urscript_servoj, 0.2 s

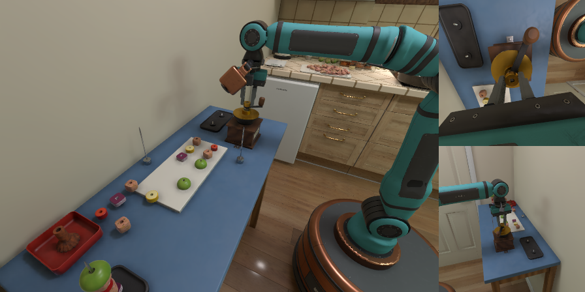R joints 0 4 86 0 90 -92, 700 0 170, -1 0 -100, -100 -3 1, 27. Camera 572 711 475, 25 -77 -59, -94 -33 3
servoj([0.0006, 0.0763, 1.4926, 0.0005, 1.5765, -1.5986])
rq_move(193)

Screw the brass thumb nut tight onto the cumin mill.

servoj([-0.0009, 0.0773, 1.4972, 0.0001, 1.5712, -0.9516])
rq_move(216)
